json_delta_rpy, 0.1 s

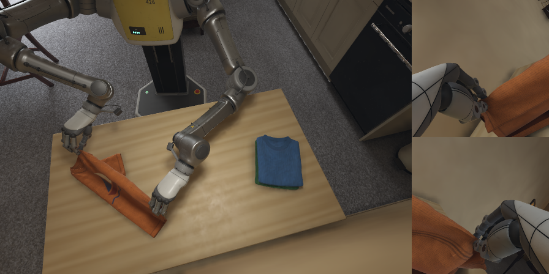R 660 -220 128, 47 -30 -83, 70 -45 56, 0, tips 19 49 132, 26 63 136, 6 61 135, -11 56 131. L 871 90 119, 47 -30 -83, -70 45 -55, 0, tips 19 -52 131, 27 -63 136, 5 -60 135, -11 -55 131. Base. Camera 991 242 871, -45 1 -89, 1 100 0

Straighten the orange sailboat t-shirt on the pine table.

{"right": {"position": {"x": -2.9, "y": 2.4, "z": -4.6}, "rotation": {"roll": 0.2, "pitch": 0.2, "yaw": 0.0}}, "left": {"position": {"x": -3.2, "y": 2.1, "z": -4.3}, "rotation": {"roll": 0.1, "pitch": 0.1, "yaw": 0.0}}}
